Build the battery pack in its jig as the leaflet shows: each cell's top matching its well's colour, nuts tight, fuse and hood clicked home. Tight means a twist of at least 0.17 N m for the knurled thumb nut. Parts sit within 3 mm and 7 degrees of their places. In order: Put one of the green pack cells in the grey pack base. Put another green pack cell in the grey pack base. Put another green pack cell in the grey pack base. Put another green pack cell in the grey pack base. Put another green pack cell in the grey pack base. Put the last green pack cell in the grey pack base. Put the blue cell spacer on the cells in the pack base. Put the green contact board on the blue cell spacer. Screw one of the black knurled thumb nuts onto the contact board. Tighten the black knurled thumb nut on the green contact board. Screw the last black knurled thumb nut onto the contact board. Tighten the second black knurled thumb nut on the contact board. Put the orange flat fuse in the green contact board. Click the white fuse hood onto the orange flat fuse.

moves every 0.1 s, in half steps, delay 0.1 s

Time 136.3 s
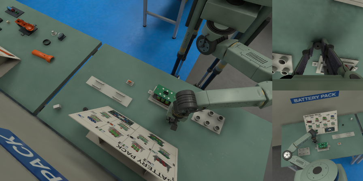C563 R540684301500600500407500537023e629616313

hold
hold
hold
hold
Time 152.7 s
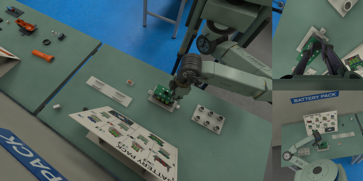C563 R542664325500600500503500400022e628622311

hold
hold
R500500500500450500510
R500500500500400500508
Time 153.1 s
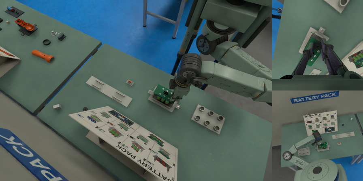C563 R542664325500600500499500400022e628624310

R500500500500376500500
R500500500500376500500e512438525
R501500498500374500500
R501498498499376502500e508460520
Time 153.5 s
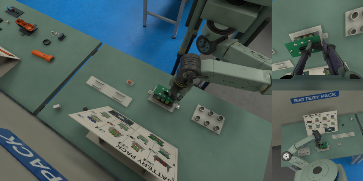C563 R542664325501600500576499435030e630613314

R501498498499376502500e505476513
R500500500502374501500e505496503
R500500500502374501500e503504499
R500500500500374500500e504500501
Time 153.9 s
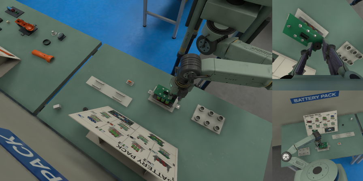C563 R542664325501600501598499519030e631607317

R500500500500376500500e502500501
R500500500500374500500e503498502
R500500500499374502500e504502501
R501500498500382500485e503514495
